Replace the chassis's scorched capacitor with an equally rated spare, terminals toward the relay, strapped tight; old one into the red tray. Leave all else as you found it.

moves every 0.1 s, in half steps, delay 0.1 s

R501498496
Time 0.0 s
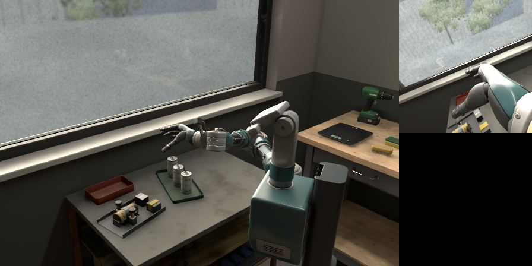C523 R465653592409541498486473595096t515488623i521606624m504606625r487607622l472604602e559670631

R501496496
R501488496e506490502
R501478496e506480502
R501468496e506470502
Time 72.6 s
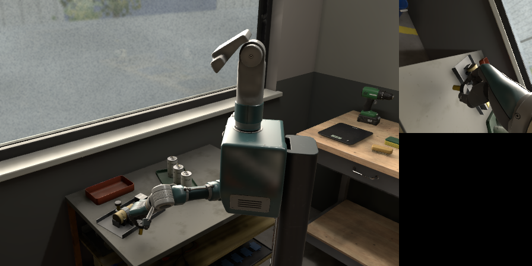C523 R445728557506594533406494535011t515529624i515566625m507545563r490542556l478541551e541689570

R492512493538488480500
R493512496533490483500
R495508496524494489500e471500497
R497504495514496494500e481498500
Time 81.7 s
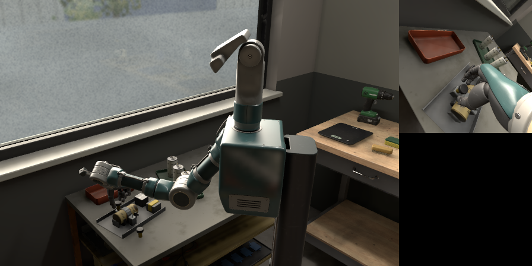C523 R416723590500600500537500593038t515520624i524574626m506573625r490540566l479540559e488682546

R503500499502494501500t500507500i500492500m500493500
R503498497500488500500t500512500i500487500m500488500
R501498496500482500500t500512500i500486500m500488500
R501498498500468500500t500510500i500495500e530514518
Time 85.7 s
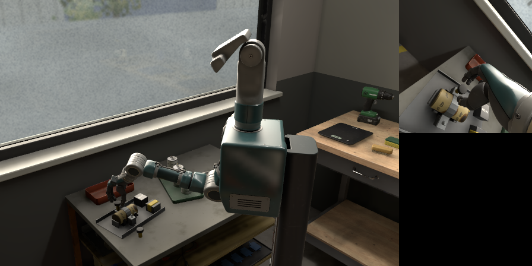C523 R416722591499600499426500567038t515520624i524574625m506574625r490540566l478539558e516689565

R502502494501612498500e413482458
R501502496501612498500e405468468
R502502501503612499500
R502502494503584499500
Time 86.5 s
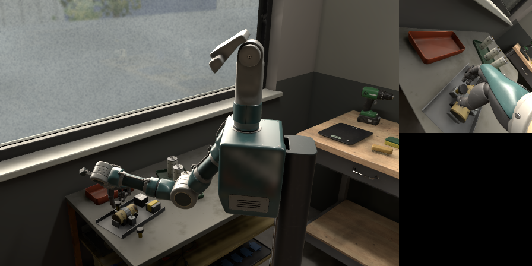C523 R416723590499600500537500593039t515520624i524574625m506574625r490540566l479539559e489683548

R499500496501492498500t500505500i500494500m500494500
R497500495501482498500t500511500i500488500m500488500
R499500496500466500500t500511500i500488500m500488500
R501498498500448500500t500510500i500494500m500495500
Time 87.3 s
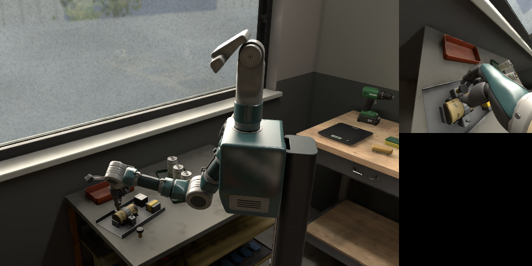C523 R416723590501600500476501597021t515528624i524565626m506565625r490540566l479539559e504689556

R501498496500388500500t500511497m500494498r500500497l501501498e572476590
R501498496498390499500r500500497l501501498
R503498499498392499500l501501498
R503498499498394499500t501511497r500500497l500500498
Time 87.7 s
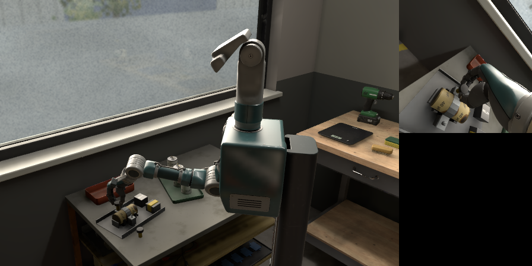C523 R416723590501600500412500548020t515529623i524564625m506564625r490540562l479540556e520685574

R503498499498398499500
R502498501498402499500r500501497l500500498
R502498501498404499500
R502498501498404499500
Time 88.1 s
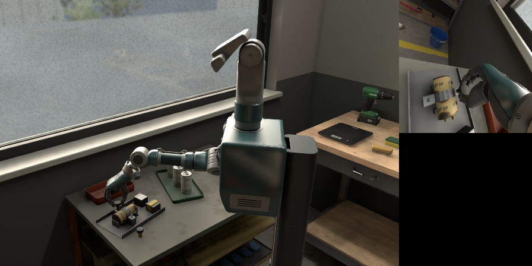C523 R416723590501600501404501473020t516529624i524564625m506564625r490540559l479540553e520673589

R502500501498400499500r500501498l500501499
R502500501499394497500
R502498501499408497500
R503498499498448499500t499511497r499501499l500501499
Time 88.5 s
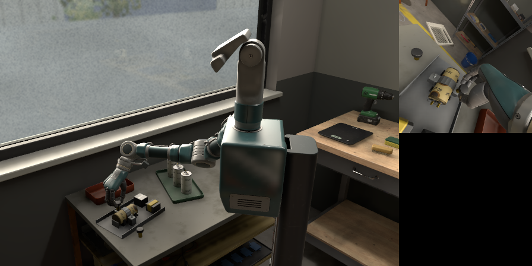C523 R416723590500600500448500414020t517529623i524564625m506564625r490542557l478541552e503665589

hold
hold
Rt499510498m500495499
Rt500506499i499496499m500497499
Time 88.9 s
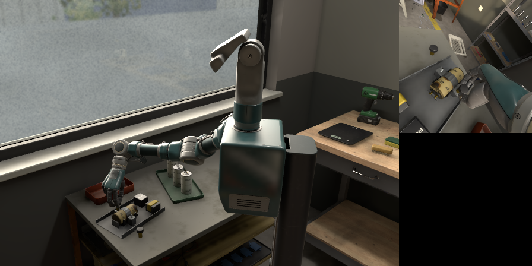C523 R415723590499600499469499405020t516529623i524564625m506564625r490543556l478542551e495662588

R501498498501502498500t500501500i500499500m500499500
R501498498501508498500t500499500i500501500m500501500
R501496498502516501500t500499500i500502500m500501500
R503494499502524501500t500498500i500502500m500502500
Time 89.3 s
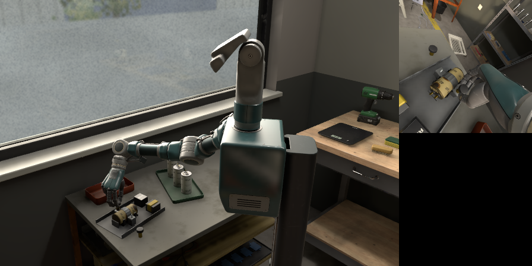C523 R415723590501600499466500406022t516528624i524565626m506565625r490543556l478542551e495662587

R503494497500534500500t500497500i500502500m500502500
R503494497499552502500t500496500i500504500m500504500
R501496496501578503500t500498500r500500501l500500501
R502496494502596501500t500498500i500504500m500503500r500498503l500498503e582542499
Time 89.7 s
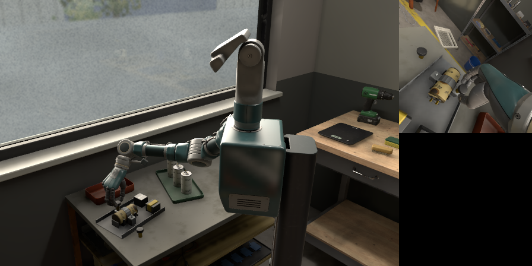C523 R415722590500600500442500418028t516525624i524568626m506568625r490543556l478542551e505666590

R500496492499602502500t500498500r500498506l501497505e566564464
R500498494499602502500r500499504l501499503e549568444
R501498496502604501500i499500500l501498503
R501498498502606501500m500501500r500500502l501499503e511552432
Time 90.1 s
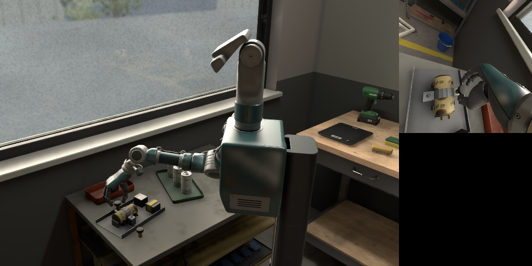C523 R416722590500600499402500478034t515523624i524572626m506571625r490541561l478540555e519677585

R501500498501608503500
R501502496502612501500r500500502
R499500496502612501500r500500502l500500502
R499498496502612501500r500500502
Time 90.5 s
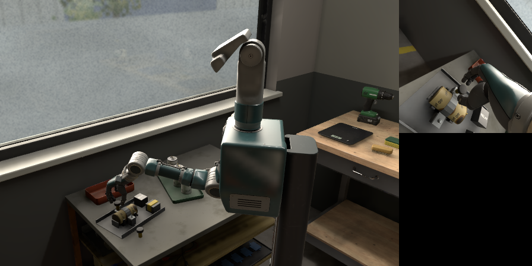C523 R416722590500600499417500555034t515522624i523572626m506572625r490540563l479539558e518688568

R501502496501612498500r500500502e414498433
R501502496501612498500e409476469
R501504498501614498500e403460482
R501504498501608498500
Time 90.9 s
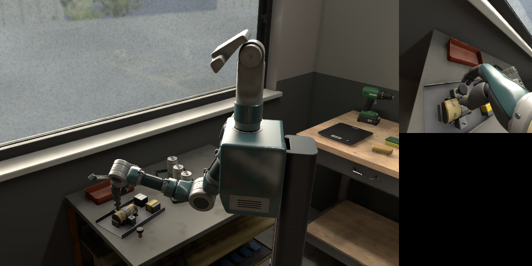C523 R415723590499600499485501599034t515522624i523572626m506572625r490540566l478539559e502689554

R502500494501570498500
R503498490501526498500
hold
R503498497501500498500
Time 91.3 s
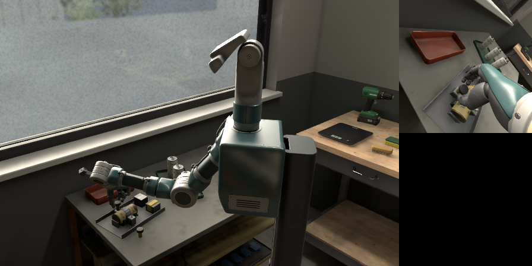C523 R415723590499600500536500593034t515522624i523572626m506572625r490540566l479539560e489683549

hold
Rt500501501i500497500m500498500
R499500496500492500500t500507501i500492500m500492500
R501500496500484500500t500511500i500487500m500488500
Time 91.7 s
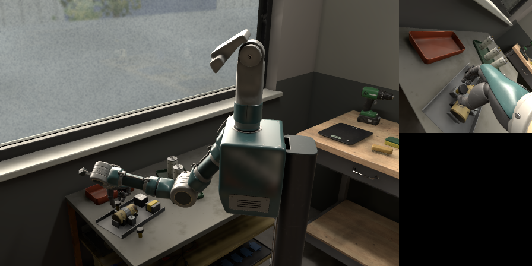C523 R415723590500600500537500593034t515522624i523571626m506572625r490540566l479539560e489682549

R503498497500468500500t500507500i500494500m501494500
R501498498500450500500t500503499i500498499m500499499l500500499
R501500496498424499500t500509497i499497498m500498498r500500497l501501498
R501498496498402499500t501513495i499494497m500495497l501500497e586520559
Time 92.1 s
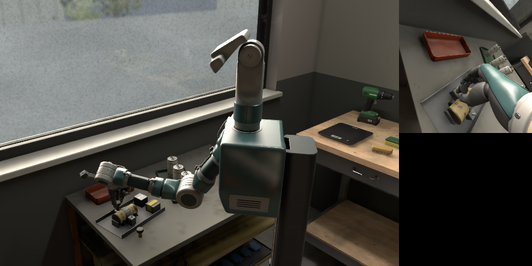C523 R415723590500600500514500599022t516528625i524565626m506565626r490540566l478539559e495685552

R503498499500392500500t501512496r500500497l501501497
R503498499500390500500t501513496i499491498m500492497r500500497
R501496498500388500500m500493498l501500498
R501496498500388500500r500500497l500500498e560460596
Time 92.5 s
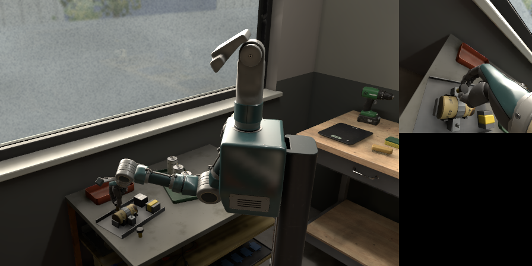C523 R416724590501600500441501581020t516530624i524564625m506565625r490540562l479540556e513688566

R501498496498390499500i499493498l500500498
R503498499498394499500r500501497l500500498
R503498499498400499500
R502498501498406499500r500501498l500501498
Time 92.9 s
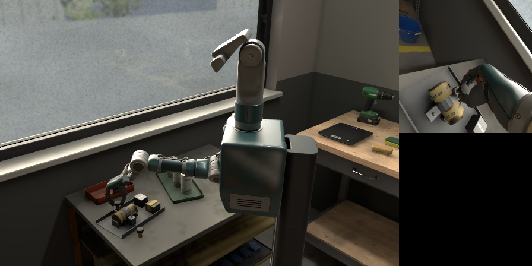C523 R416723590501600501401501511020t515529624i524564625m506565625r490541559l479540553e522678585

R502498501496406499500
R502498501498406499500
R502498501498402499500r500501499l500501499
R502498501499396497500
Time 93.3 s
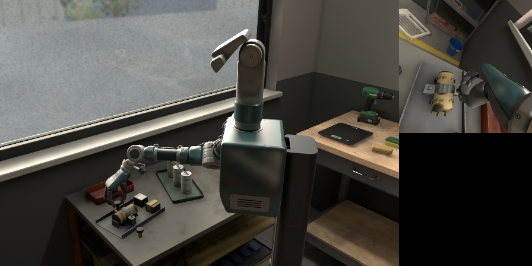C523 R416723590500600500417500444020t516529624i524564625m506564625r490541557l478541552e514668592

R502498501499402497500
R503498499500440500500
R503496499500478500500
hold
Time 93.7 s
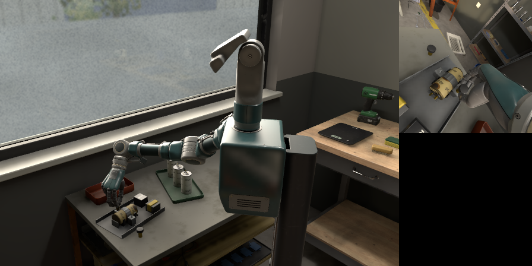C523 R415723590500600500467500406020t517529624i524564625m506564625r490542556l478542551e496662588

hold
R503496497501502498500t500510498i499495499m500495499
R501496496501506498500t500503500i500498500m500499500
R501496496502514501500t500499500i500501500m500501500
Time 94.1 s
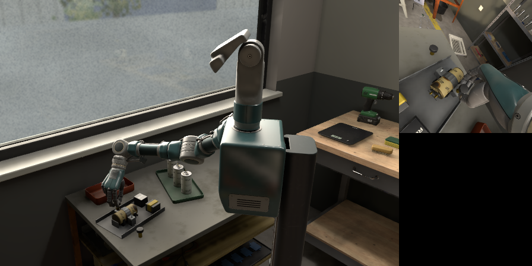C523 R415723590500600499469500405020t516529624i524564625m506565625r490542556l478542551e495661588

R503494497502522501500t500499500i500501500
R503494497500532500500t500499499i500502499m500502499
R501494498500544500500t500498500i500503500m500502500
R501496496502570501500t500495500i500506500m500505500r500499502l500499501
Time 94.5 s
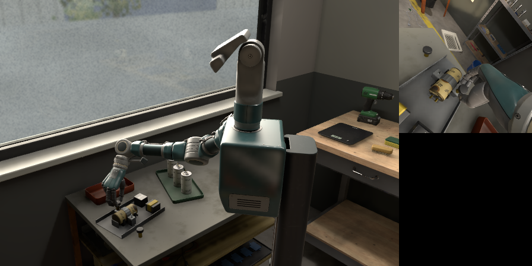C523 R415722590500600500454500411024t516527624i525566626m507567625r490542556l478542551e501663590

R504496495501592503500l500499504
R504496495501598503500t499497500i499503500r500499506l500499503e579530504
R501496496499596502500t499498500r500499504l501499505
R499498496499594502500
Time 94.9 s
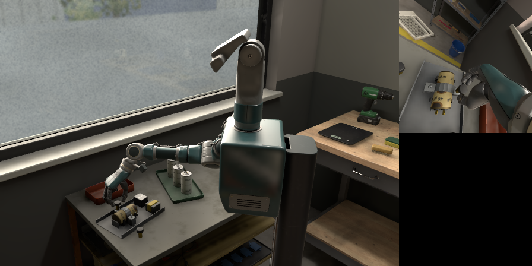C523 R416722590501600500411501454033t516523624i524571626m507571626r490541559l478540554e517669592

R499498496501594503500r500500502l500500503e523540465
R499498496501594503500l500500502
R502500494500602500500r500500502
R501500496500610500500r500500502
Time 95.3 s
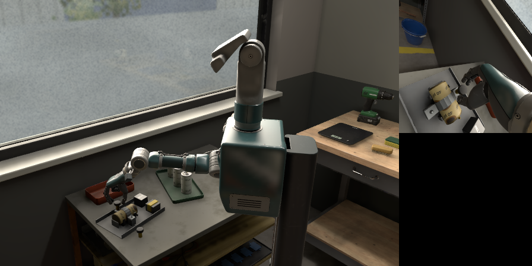C523 R415722590500600500402500522035t515522624i524571626m507572626r490541563l478540558e522677585

R501500498502612501500r500500502l501500501
R501500498502612501500r500500502
R501502496501612498500
R501504496501614498500
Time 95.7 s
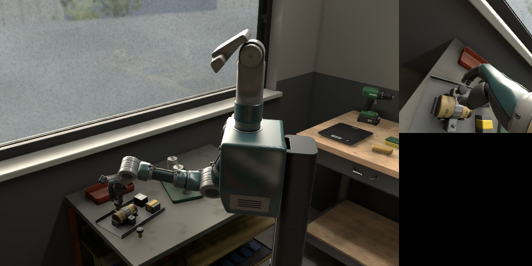C523 R415722590499600499450500586035t515522624i524571626m507572626r490541565l479540559e512687567

R501504496501614498500l500499500
R502504494501602498500e404462453
R502502492501560498500
R504500495501520498500
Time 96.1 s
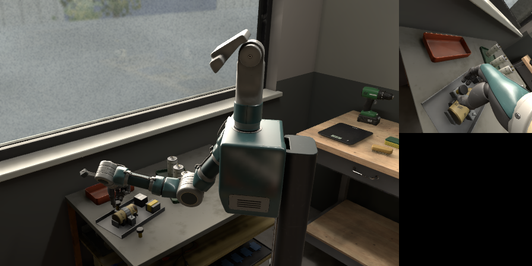C523 R415723590499600500528501596035t515522624i524571626m507572626r490540566l479539559e491683552

hold
hold
R501500496501492498500t500503500i500496500m500496500
R499500496501482498500t500509500i500491500m500491500
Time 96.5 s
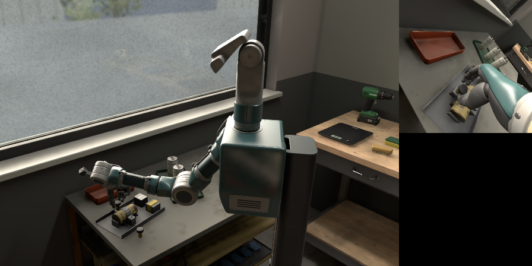C523 R416723590500600500536500593035t515522624i524571626m507572626r490540566l479539559e489682552

R501500498500466500500t500512500i500488500m500488500
R503498499498448499500t500510500i500494500m500494500
R503498497498422499500t500501499i500499499m500499498
R503500497500400500500t501507497i499497498m499497497r500500498l500501499
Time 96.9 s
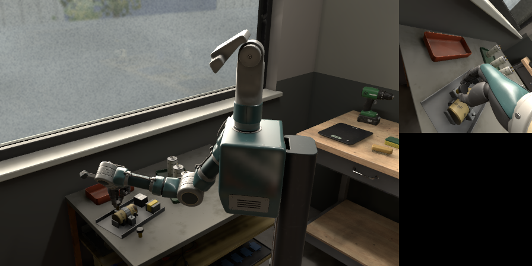C523 R415723590500600500512500599021t515528625i524564626m507565627r490540566l479539559e495685555

R503500497500390500500t501512496i499494498m499494497r500500497l501500497e592504575
R503498497500388500500t501513496i499493498m500493498l501500497
R501498496498388499500i499492498m500492498r500500497l501500497
R501498496498390499500t500513497r500500497
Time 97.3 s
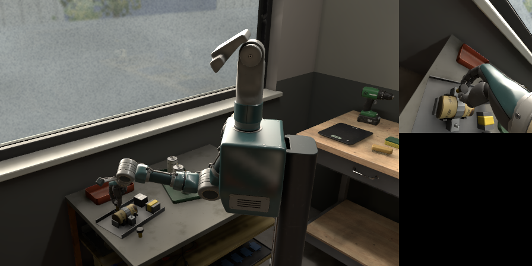C523 R416723590501600500439500579020t516529624i524564625m506565625r491540563l479539557e514686569

R501498496498394499500l500500498
R503498499498398499500r499500497l500500498
R503498499498402499500
R502498501498406499500r500501497l500501498
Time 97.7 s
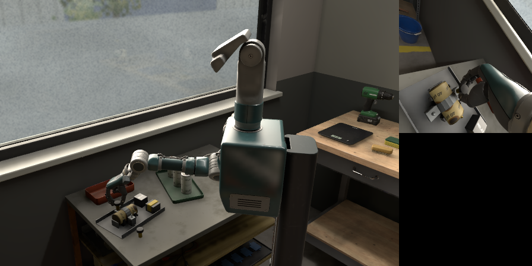C523 R416723590501600501401501511020t515529624i524564625m506564626r490540560l479539554e522676587

R502498501498408499500
R504498501498408499500
R504500501498406499500t500514496r499501498l500501499
R502500501499398497500
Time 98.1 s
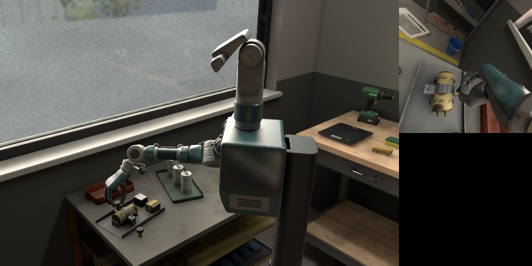C523 R416723590500600501417501444020t515529624i524564625m506564626r490541558l479540552e515667593

R502500501499400497500
R502498501498436499500t500513496r500502499l500501499
R503498499500476500500
R504498499
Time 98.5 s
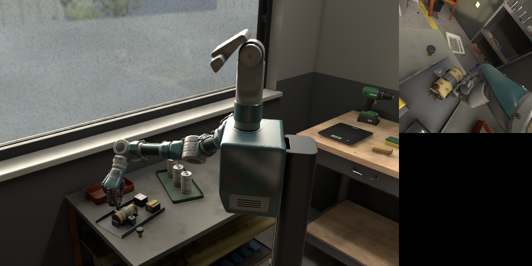C523 R415723590500600499467499406020t516529624i524564625m506564625r490542556l478541551e496661589

hold
Rt500508498i499495499m500496499
R503498499501502498500t500503499i500498499m500498499
R501498498501506498500t500499500i500501500m500501500
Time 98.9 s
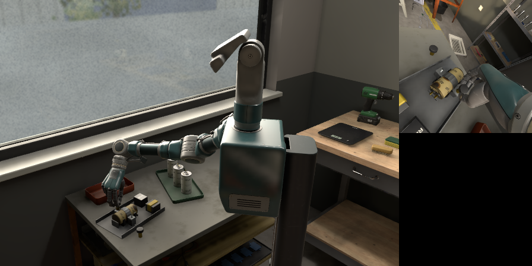C523 R415723590499600500469499405020t515529624i524564626m506564626r490543556l478542551e496661589

R501496496500512500500t500499500i500501500
R503494497502520501500t500498500i500502500m500502500
R503494497502532501500t500498500i500502500m500502500
R501494496500546500500t500495500i500506500m500506500r500499501l500499501
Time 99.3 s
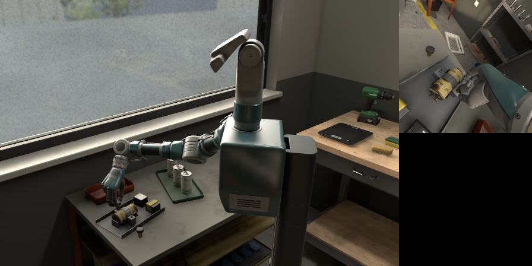C523 R415722590500600500460500408024t515527624i524566626m506566626r490543556l478542551e498662589

R501494496499568502500r500499502
R501496496501588503500i499504500r500498506l501498505
R503496497501596503500m500501499r500499504l501499504
R502496494499592502500t500499500r500499506l501499506e559522500
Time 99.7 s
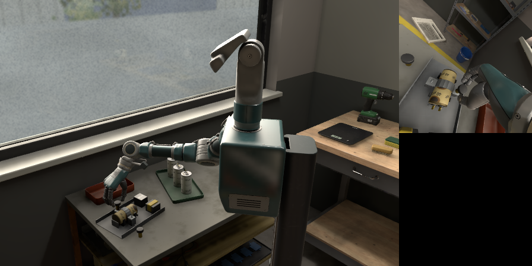C523 R415722590500600500422501438034t515523624i524571626m506572626r490542558l478540553e513666593

R500498494499590502500r500499505
R499500496499592502500r500498503l500499504
R501500496500594500500r500500502l500500502
R501500496500600500500r500500501e487558435
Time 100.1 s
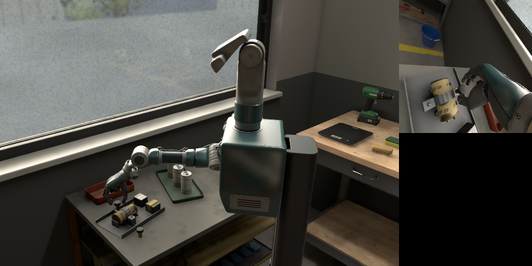C523 R415722590500600500400500501035t515522624i523572626m506572625r490540565l479539559e522672591

R501498496502608501500
R501500496502612501500
R501500498502612501500
R501502498501612498500
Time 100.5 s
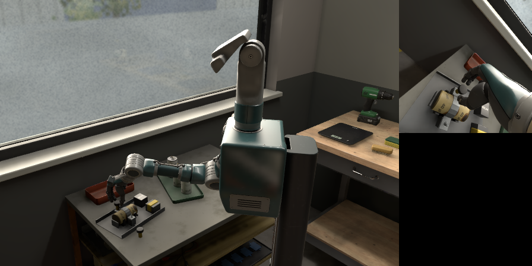C523 R415721590499600499430500571035t515522624i523572626m506572625r490540566l478539560e517684575

R501502496501614498500e403498423
R501504496501614498500
R503506497501608498500
R502504492501570498500
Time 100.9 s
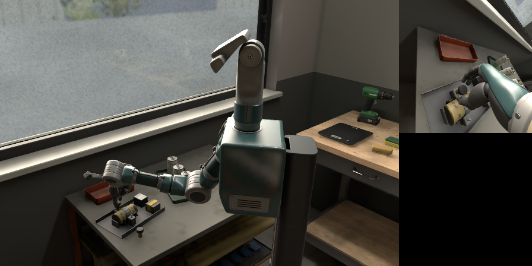C523 R415722590499600500506500600035t515522624i523572626m506572625r490540566l478539560e498685558

hold
R504498495501504498500
hold
R501498496t500502500i500497500m500498500
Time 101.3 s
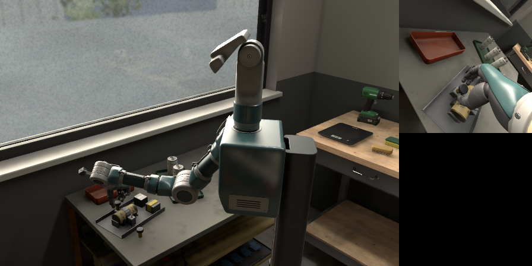C523 R415723590500600500537500593035t515522624i523572626m506572625r490540566l478539560e490682553

R501498496500492500500t500507500i500491500m500493500
R501500496500484500500t500512500i500487500m500489500
R503500499498468499500t500511500i500494499m500489500
R503498499498450499500t500500499i500498499m500501500
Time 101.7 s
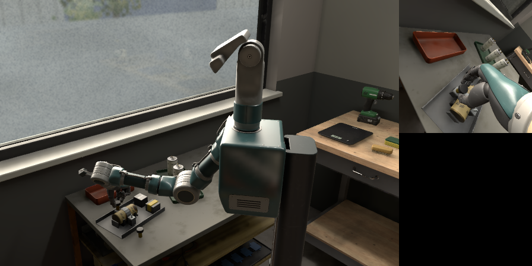C523 R415723590500600500531500595023t515528624i524565626m506566625r490540566l478539560e491682554

R503500497500424500500t501505498i499496498m500500498r500500498l500500498e567518546
R501500496500402500500t501508497i499495498m500499498r500500497l501500497
R501498498500392500500
R501498498500390500500t500508498i499494499m500497499r500500497l501501497
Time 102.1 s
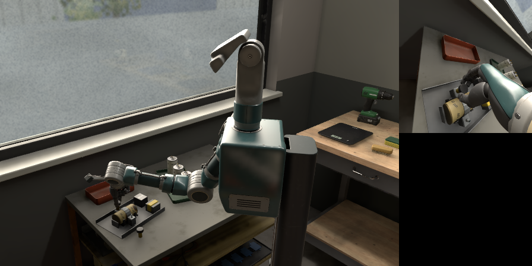C523 R416723590500600500478500598021t515529624i524565625m506565625r490540564l479539558e505686563

R501498496500388500500t500509497i499493498r500500497e572470590
R501498496498388499500t500511497m500496498l500500498
R503498499498394499500t501510497r500500497l500500498
R503498499498400499500l500500498
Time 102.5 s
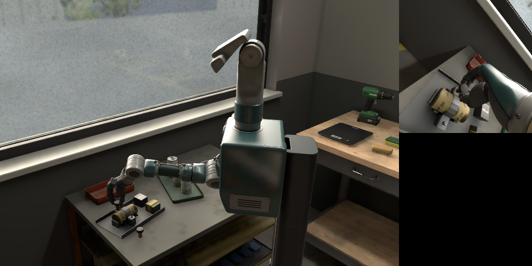C523 R416723590501600500413500549020t515529624i524564625m506565624r490540561l479540555e520681581

R503498499498406499500m500496499r500501497l500501498
R502498501498410499500
R502498501498412499500
R502498501498410499500t502511497r500501499l500501498
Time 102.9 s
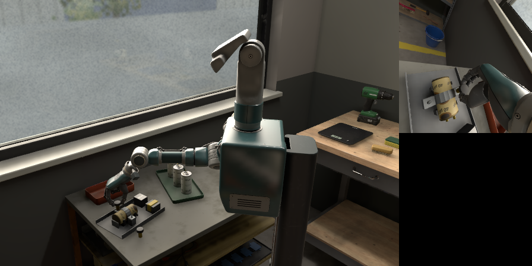C523 R416723590501600501402501480020t515529624i524564625m506565624r490541558l478541553e521669594

R502498501498408499500
R502498501498402499500
R502498501499396497500t501510497r499501499
R503498499500422500500
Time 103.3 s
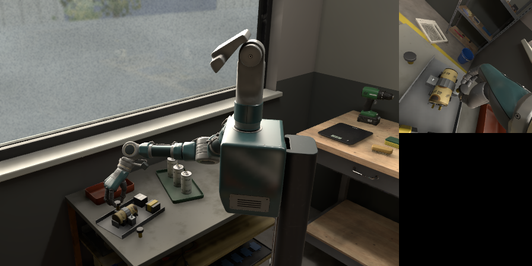C523 R415723590500600500438500422020t516530623i524565625m506565624r490542557l478542551e507664593

R503498499500464500500
hold
R505498497t499507498i499494498m500498499r500501500
hold
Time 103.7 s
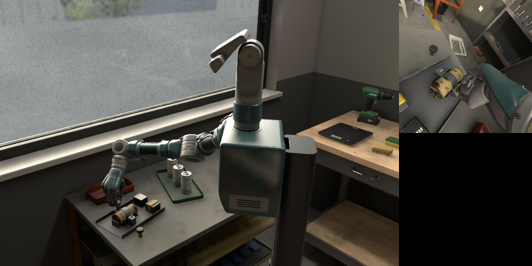C523 R415723590500600499469499405020t516529623i524565625m506565624r490542556l478542551e495660589

Rt500508498m500497499
Ri499494499
R503496499502502501500t500504499i500497499m500498499
R503496497500504500500t500499500i500501500m500501500
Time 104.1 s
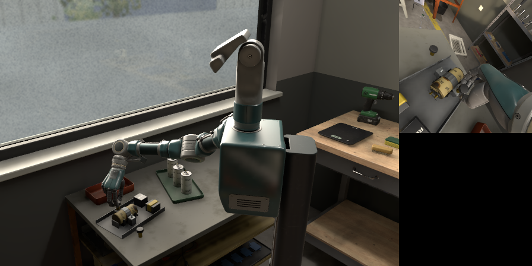C523 R415723590500600500469500405021t515529623i524565625m506565624r490543556l478542551e496660589

R501496496500510500500
R501494496500518500500t500498500i500502500m500502500
R501494496502528501500t500498500i500502500m500502500
R503494497502540501500t500497500i500503500m500503500
